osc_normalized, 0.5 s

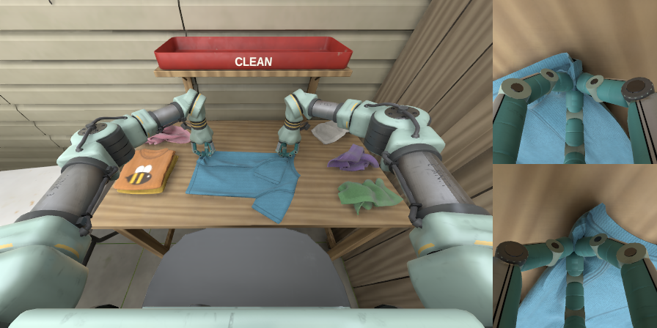R 626 -171 23, 0 0 -100, -100 0 0, 1, tips 0 -9 143, 7 4 142, -7 4 142. L 627 178 25, 0 0 -100, 100 0 0, 2, tips 0 9 143, 8 -5 142, -7 -4 142. Base. Head 0 48. Camera 106 0 540, 66 0 -75, 0 -100 0

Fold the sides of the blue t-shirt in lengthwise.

[0.010, 0.001, -0.008, 0.000, 0.000, 0.000, 1.00, 0.000, -0.151, 0.103, 0.170, 0.101, 0.159, -0.169, 0.094, 0.159, 0.004, 0.001, -0.009, 0.000, 0.000, 0.000, 1.00, 0.000, 0.151, 0.098, 0.170, -0.100, 0.167, -0.170, -0.099, 0.165, 0.000, 0.000, 0.000, 0.000, 0.000]
